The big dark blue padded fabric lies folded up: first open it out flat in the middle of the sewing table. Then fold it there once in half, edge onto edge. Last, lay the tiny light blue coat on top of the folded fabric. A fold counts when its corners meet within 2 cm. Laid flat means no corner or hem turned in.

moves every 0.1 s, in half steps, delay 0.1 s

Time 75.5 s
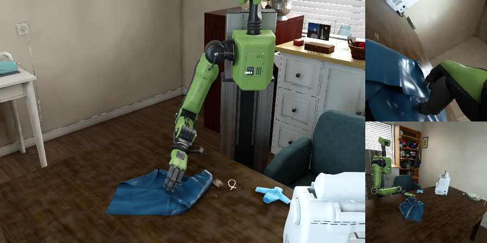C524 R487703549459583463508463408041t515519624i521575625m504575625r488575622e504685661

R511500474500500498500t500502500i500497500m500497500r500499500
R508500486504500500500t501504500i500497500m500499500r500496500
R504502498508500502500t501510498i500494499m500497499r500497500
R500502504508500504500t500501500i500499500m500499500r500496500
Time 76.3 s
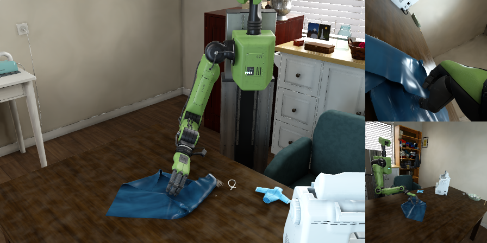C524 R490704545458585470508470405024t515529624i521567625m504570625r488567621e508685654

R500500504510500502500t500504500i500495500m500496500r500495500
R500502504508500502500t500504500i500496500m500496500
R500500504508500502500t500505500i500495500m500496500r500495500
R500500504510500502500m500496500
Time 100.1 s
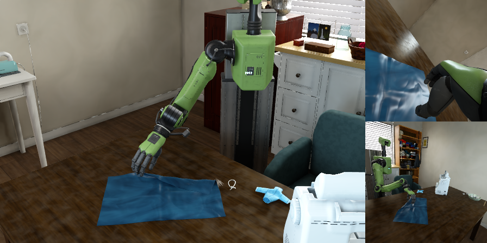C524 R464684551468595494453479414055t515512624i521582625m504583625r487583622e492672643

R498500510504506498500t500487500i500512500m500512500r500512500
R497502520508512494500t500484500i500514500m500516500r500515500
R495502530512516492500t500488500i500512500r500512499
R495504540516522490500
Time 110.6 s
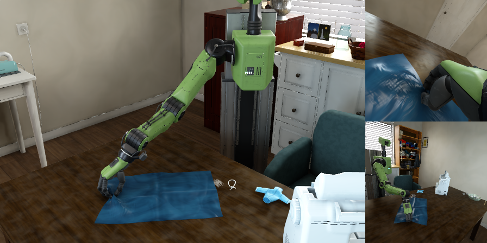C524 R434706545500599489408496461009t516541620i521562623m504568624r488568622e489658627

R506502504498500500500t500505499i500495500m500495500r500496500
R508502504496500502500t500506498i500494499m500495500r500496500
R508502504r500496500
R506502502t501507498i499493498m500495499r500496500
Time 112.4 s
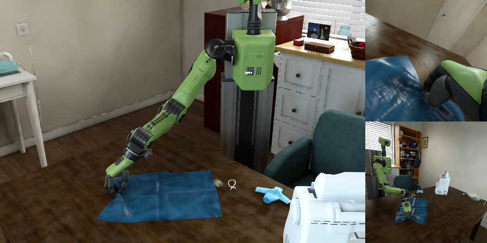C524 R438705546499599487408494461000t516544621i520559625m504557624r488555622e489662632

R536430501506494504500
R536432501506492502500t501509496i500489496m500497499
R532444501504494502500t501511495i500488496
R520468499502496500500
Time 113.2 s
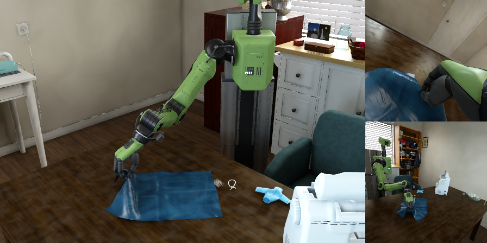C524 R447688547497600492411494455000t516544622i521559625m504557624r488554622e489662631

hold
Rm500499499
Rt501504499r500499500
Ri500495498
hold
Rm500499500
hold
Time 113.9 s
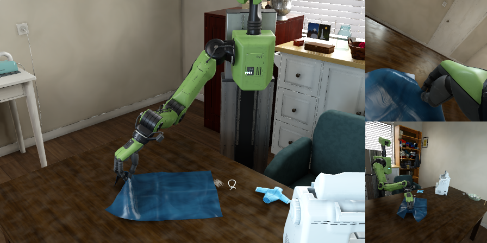C524 R448688547497600492411494455000t516542623i521557625m504556624r488553622e489662631

R510490502500498500500
R522478501500496502500
R540466503502492502500
R558460502502488500500
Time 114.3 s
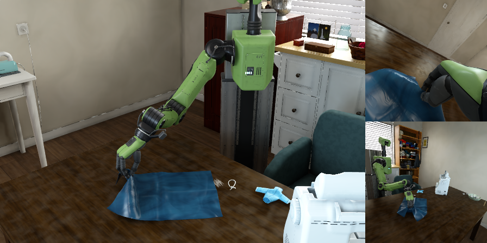C524 R451685547496600492412493453000t516542623i521557625m504555624r488553622e489662632

R570464502500486500500t500505498
R578474504498484500500t501507498i499494498m500499500
R580482504498482498500t501509497i499492498
R582488504498482498500t501511496i499491497m500498499
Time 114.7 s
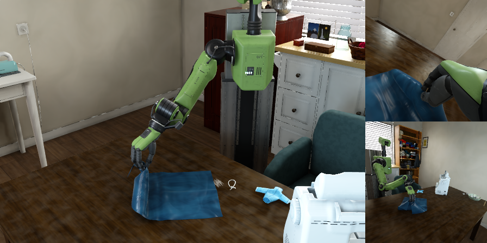C524 R466678548497600491418492443000t516542623i521557625m504555624r488553622e493666632

R582498504496482496500t501512495i500490496m500497499r500499500
R582508504494482496500t501508497i500493497m500498499
R574516502494484494500t500505498i500494498m500499500
R562522502496486494500
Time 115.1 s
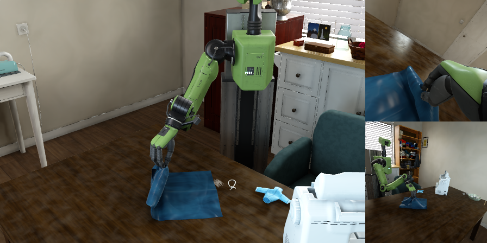C524 R484678549500599487426492433000t516543623i521557625m504555624r488552622e500672634

R548524501496490496500
R534520501496494496500
R520512501498496498500
hold
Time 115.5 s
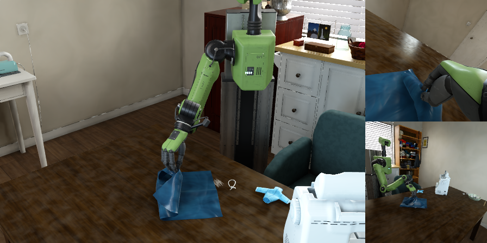C524 R493683549504599485431492429000t516542623i521557625m504555624r488552622e505677637

hold
hold
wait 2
R512506500498498498500
R524514501498494496500
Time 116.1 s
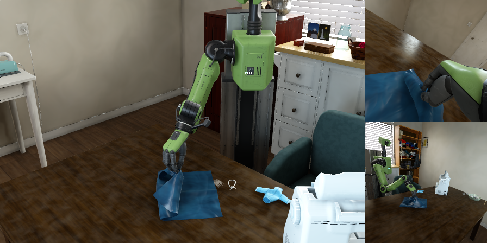C524 R494683549505599484431492428000t516542623i521557625m504555624r488552622e506677637

R538524503496492496500
R546530503494490494500
R546540503496488496500
R542544503496488496500
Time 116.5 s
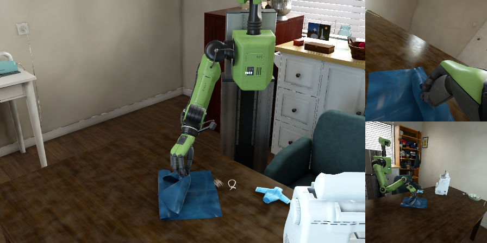C524 R502689550509598482436492424000t516542623i521557625m504554624r488552622e510681641

R534544501496490496500
R526542501498492498500
R518532501500494498500
R512522502500496498500
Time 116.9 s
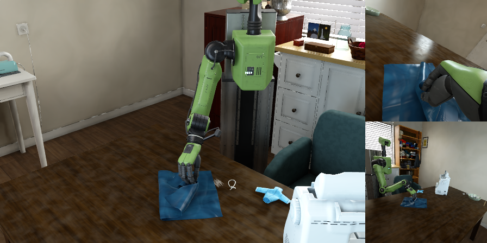C524 R509698550512597481441491420000t516542623i521557625m504554624r488552622e516685646

R506512500
R502504500
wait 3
Rt500504499i500495498
R500498500t500499500i500499499m500503500r500504500
Rt499493501i500503500m500506501r500509500
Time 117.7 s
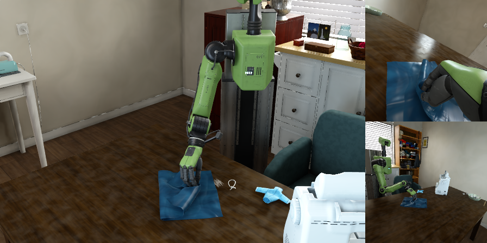C524 R510700550513597481442492419000t516542623i521557625m504555624r488552622e517686647

R500498500t499491501i500504500m500506501
R500498500t500492502m500504501r500506500
Rt500496501
hold
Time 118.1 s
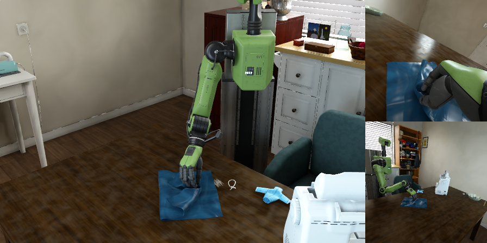C524 R510700550513597481442492419013t515533625i521561625m504561625r488561621e517686647

Rt500497500i500503500m500503500r500503500
Rt500496500i500504500m500504500r500504500
R500498500
hold
Rt500497500i500503500m500503500r500503500
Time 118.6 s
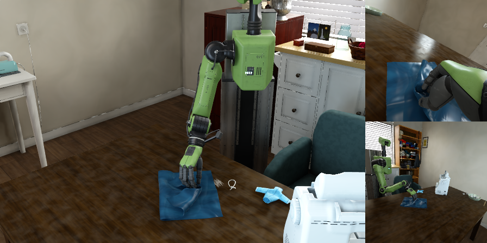C524 R510700550513597481442492419020t515529625i521564625m504565625r488565621e517686647

Rt500497500i500503500m500503500r500503500
Rm500503500
hold
R500498500t500497500i500503500m500503500r500503500
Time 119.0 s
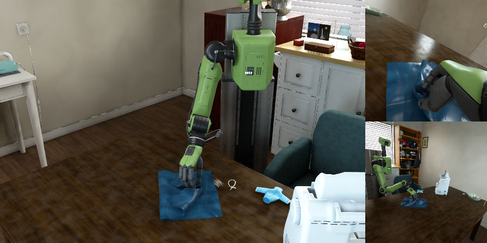C524 R510699550513597481442492419026t515526625i521568625m504568625r488568622e517686647

Rt500496500i500504500m500504500r500504500
Rm500503500
hold
R500496500500498502500t500497500i499503500m500503500r500503500
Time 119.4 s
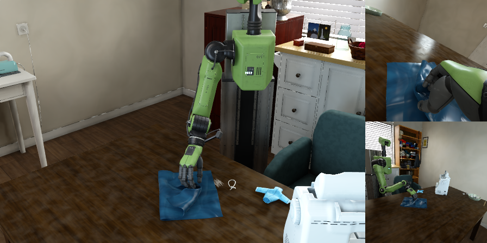C524 R510699550513597481442492419034t515523625i522571625m504572625r488572622e517686647

R500480502498496504500t500496500i499504500m500504500r500504500
R500462500496494506500i500503500m500503500r500503500
R498450496492488512500t500493500i500506500m500506500r500506500
R494450488489484518500t501497500i500503500m500503500r500503500
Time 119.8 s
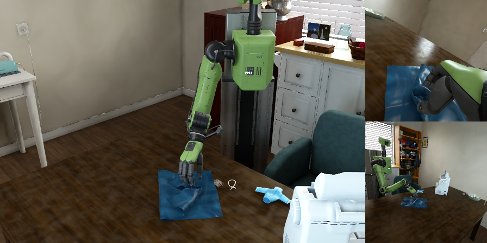C524 R510694550510597479445488417041t514519625i521575625m504576626r488576622e516685646

R477464465489484520500t501494500i500505500m500505500r500505500
R458482441489488522500t500497500m500502500
R450494429493490520500t500496500i500503500m500503500r500503500
R446496428495494518500
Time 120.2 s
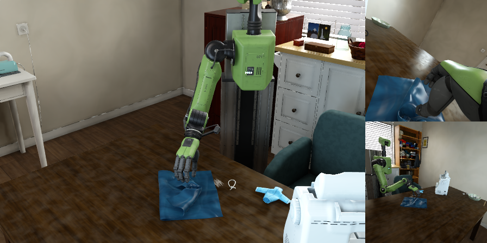C524 R503687540497596472458473414052t515513625i521581625m504581626r488581622e514683642

R446496428494496514500
R446498428496496512500i500501500r500501500
R450500433496498510500
R456500443496498508500
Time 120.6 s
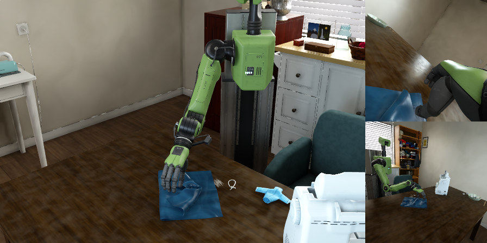C524 R491686524488594469464467413055t515511625i521582625m504582626r488583622e511676631

R465500459498500506500
R475498473500500504500
R488498486
hold
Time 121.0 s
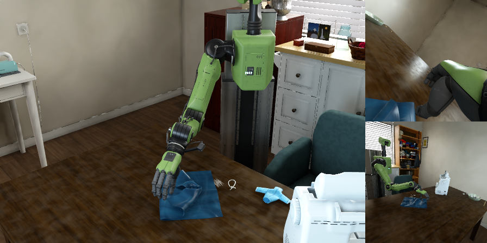C524 R485686516484594468466465413056t515511625i521582625m504582626r488583622e510669624

hold
R498508490498500500500
R497518476498500498500
R497532468
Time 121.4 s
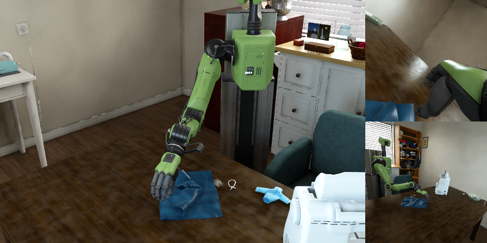C524 R484688514485593468466464413056t515511625i521582625m504582626r488583622e510669623

R497542468498498498500
R499548480498498498500
R500546494
R500536500500500498500
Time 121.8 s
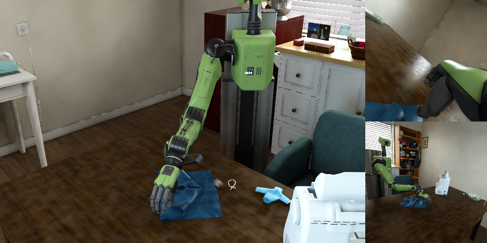C524 R484697509487593467466464413056t515511625i521582625m504582626r488583622e511666619

R504524502
R518512501500498498500
R534504503498494498500
R544500503498494500500
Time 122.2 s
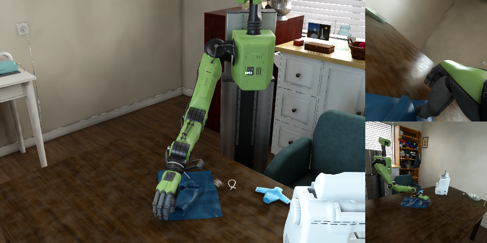C524 R486701509488593466467464413056t515511625i521582625m504582626r488583622e513666619

R550500505500492498500
R554494502500492498500
R556488502500492498500
R560484504500492498500
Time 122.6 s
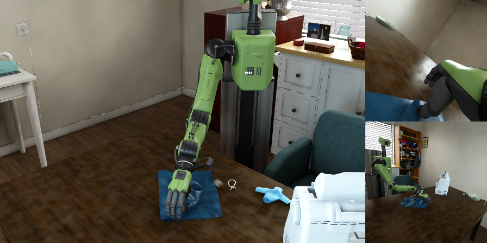C524 R497701510491593465471464411056t515511625i521582625m504582626r488583622e517670621

R560486504500492498500
R560488502500492498500
R558488502500492498500
R558492502498492496500
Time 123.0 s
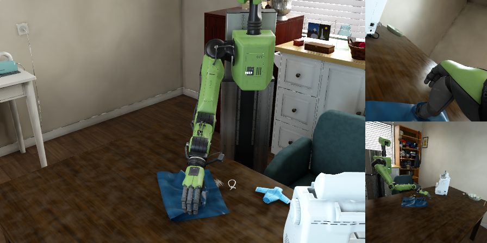C524 R510697511495593464477464409056t515511625i521582625m504582626r488583622e523673622

R558498504498492496500
R560500504500490496500
R556498502500492498500
R542482503500494496500
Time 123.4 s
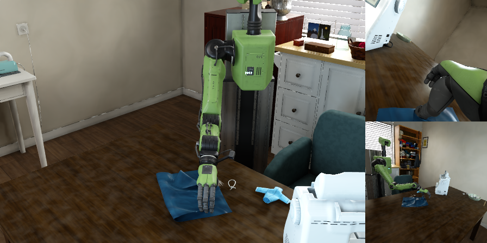C524 R523697511500593464482464408056t515511625i521582625m504582626r488583622e529675623

R526464505
R509446522500500498500
R493438544500504498500
R474450565500506500500
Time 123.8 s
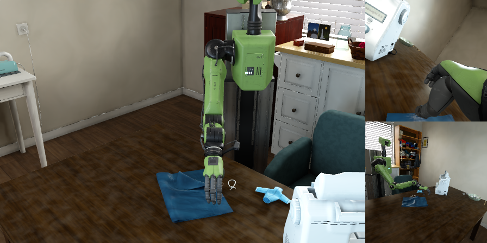C524 R527688515502593463482464408056t515511625i521582625m504582626r488583622e532675624

R460468573502508504500
R450482575504510504500
R444488574504512506500
R440494572504514506500
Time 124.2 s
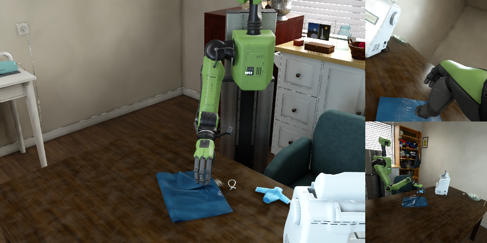C524 R518681531497593465477465409056t515511625i521582625m504582626r488583622e526681632

R438500570504514506500
R436504570506516508500
R436504568506516508500
R434506566504516508500
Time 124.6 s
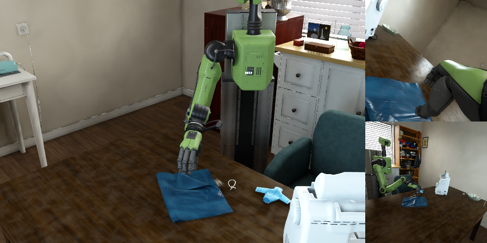C524 R504681546489594468468466411056t515511625i521582625m504582626r488583622e514683644

R434510562504516508500
R439510554504516506500
R447510546504514506500
R459510535504510504500
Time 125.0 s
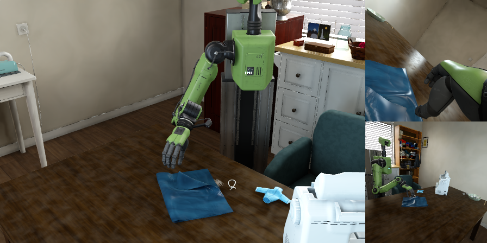C524 R490683559481594473460467415056t515511625i521582625m504582626r488583622e499682656

R473508525502508504500
R484504512
hold
hold
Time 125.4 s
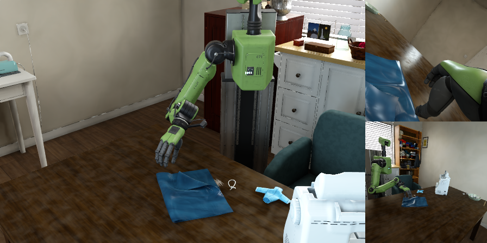C524 R485684564478594475457467416056t515511625i521582625m504582626r488583622e493679662

hold
R496510502496498500500t500499500i500501500m500501500r500501500
R492524506490496500500t500498500i500502500m500502500r500502500
R490540510486492496500
R490550512484490494500
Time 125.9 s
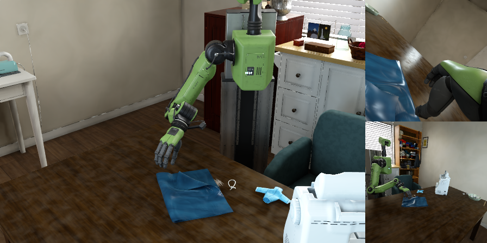C524 R484687564478593471458464417057t515511625i521583625m504583625r487584622e491678666

R494552508488492492500
R498546504494494492500
R500536500498496494500
R502524500498498496500
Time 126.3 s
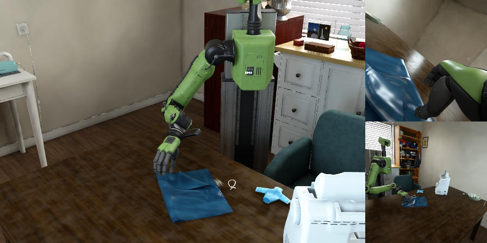C524 R483697566485591462461459417059t515510625i521584625m504584625r487585622e488677677

R518514503500496498500
R534504507500492500500
R546500509500490500500
R552498511500490500500
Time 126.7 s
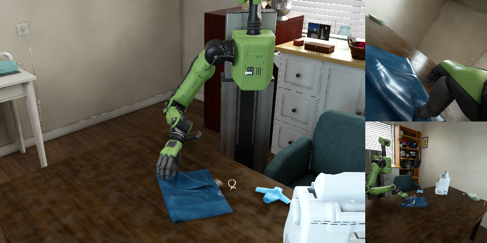C524 R487701566487591461463459416059t515510625i521584625m504584625r487585622e490679678

R560492512500488502500
R568486514502486504500
R572484514502486504500
R572484514500486502500
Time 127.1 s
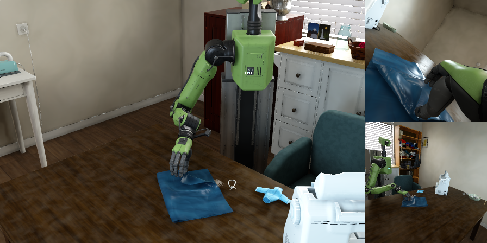C524 R500699569490591461472459413059t515510625i521584625m504584625r487585622e498684680

R572490516500486502500
R572494516500486502500
R572498514500486502500
R568498514500486502500
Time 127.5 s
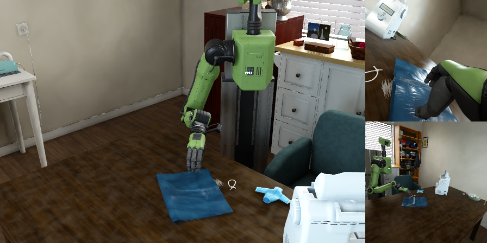C524 R515696572492591460482459411059t515510625i521584625m504584625r487585622e512689681

R550486511500492500500
R532470505502496498500
R528454493506498498500
R531442479512496500500t500498500i500502500m500502500r500502500
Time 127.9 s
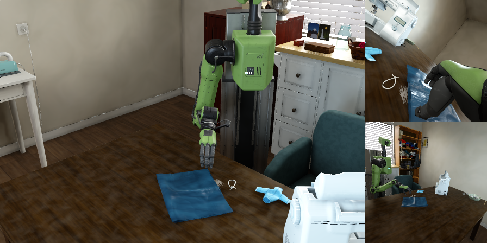C524 R526693574495591460488459409059t515510625i521584625m504584625r487585622e524692681

R537442463518494499500
R539448455520492497500t500496500i500504500m500504500r500503500
R535458453518490497500
R529466455516490498500t500497500i500503500m500503500r500503500
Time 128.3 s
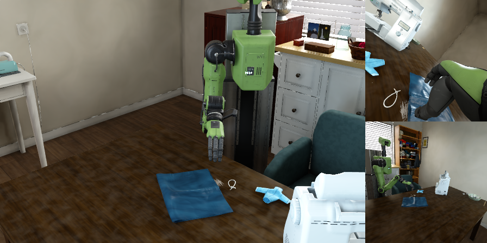C524 R533681568497595470492470405064t515507625i521586625m504586625r487587622e535692658

R521478463512492498500
R515486476506496498500
R508492488
R504496496500498500500
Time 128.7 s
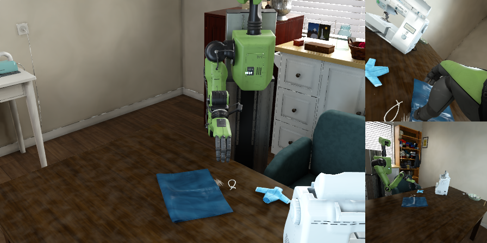C524 R538676560500598479497479402069t515505625i521589625m504589625r487590622e539687643

hold
R500500500500500500500
hold
R500496500
R500486500e500486502
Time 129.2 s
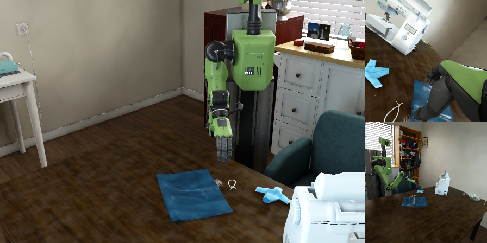C524 R539675559500598479498479402069t515505625i521589625m504589625r487590622e540687642

R500474500e500474504
R500466500e500464504
R500460502e500460500
R500450500e500456494
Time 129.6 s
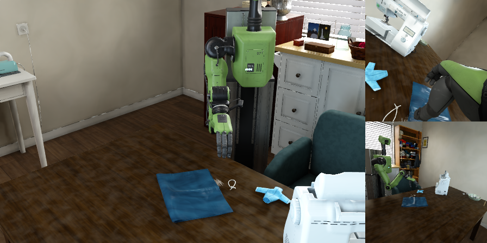C524 R539670559500598479498479402069t515505625i521589625m504589625r487590622e540682642

R500448500e500456492
R500454500e500458496
R500460500e500460500
R500460500e500460500
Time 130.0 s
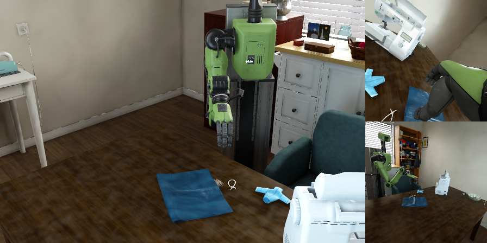C524 R539659560500598479498479402069t515505625i521589625m504589625r487590622e539672641

R500462500e500460502
R500460500e500460500
R500462500e500460500
R500458500e500460500
